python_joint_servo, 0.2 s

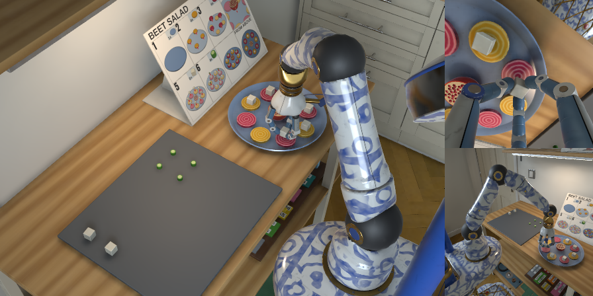R joints 22 28 -20 108 14 47 -140, 404 -269 51, 0 1 -100, 0 100 1, 20, tips 0 -16 146, 17 9 146, -16 9 147. Torso joints 520. Base. Camera -30 672 1127, 38 -55 -75, -82 -57 0
arm.servo_j([0.386, 0.491, -0.352, 1.886, 0.239, 0.816, -2.438])
arm.gripper.move(0.020)
arm.move_thumb(0.000, -0.016, 0.146)
arm.move_index(0.017, 0.009, 0.146)
arm.move_middle(-0.016, 0.009, 0.147)
torso.move(0.520)
base.move(0.000, 0.000, 0.000)

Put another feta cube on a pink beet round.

arm.servo_j([0.405, 0.515, -0.345, 1.892, 0.246, 0.784, -2.457])
arm.gripper.move(0.005)
arm.move_thumb(0.000, -0.012, 0.144)
arm.move_index(0.011, 0.007, 0.144)
arm.move_middle(-0.010, 0.006, 0.144)
base.move(0.000, 0.000, -0.001)
